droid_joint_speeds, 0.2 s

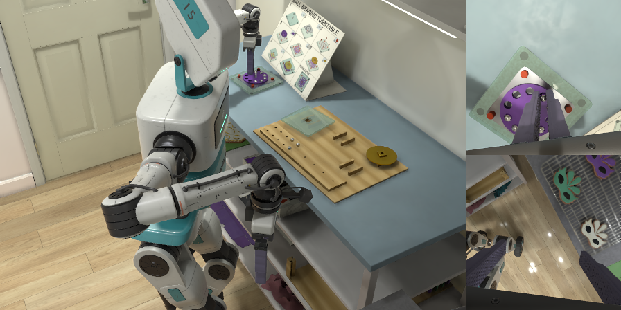R joints 6 110 11 119 116 -94 31, 323 -392 197, 0 0 -100, 0 -100 0, 128. L joints 97 115 -95 63 -93 90 -51, 103 779 36, 0 0 -100, -3 100 0, 11. Torso joints 360. Base. Camera 428 -1289 1194, -15 78 -61, 98 18 -2

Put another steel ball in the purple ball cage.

[-0.01, 0.01, 0.01, 0.00, 0.00, 0.00, 0.00, 0.00, 0.00, -0.02, -0.01, -0.02, 0.00, 0.00, 0.00, 0.79, 0.000, 0.000, 0.000, 0.00]
